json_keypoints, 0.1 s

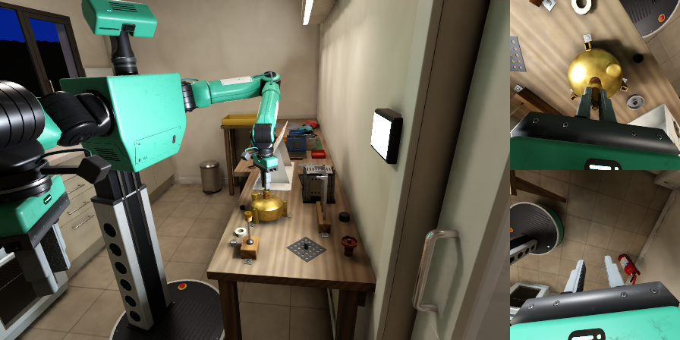R 424 -552 325, 0 -1 -100, 61 -79 0, 34. L 464 177 138, 1 0 -100, -77 63 0, 13. Base. Camera 789 -705 566, -36 86 -36, 93 37 -5
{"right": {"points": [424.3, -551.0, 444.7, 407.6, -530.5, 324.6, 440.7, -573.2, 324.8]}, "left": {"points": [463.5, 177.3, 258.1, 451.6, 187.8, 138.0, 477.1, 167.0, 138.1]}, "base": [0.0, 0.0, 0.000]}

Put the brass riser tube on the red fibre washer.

{"right": {"points": [424.1, -550.6, 444.9, 407.4, -530.2, 324.7, 440.5, -572.9, 325.0]}, "left": {"points": [464.1, 177.8, 257.4, 459.2, 186.0, 137.4, 470.6, 169.6, 137.4]}}
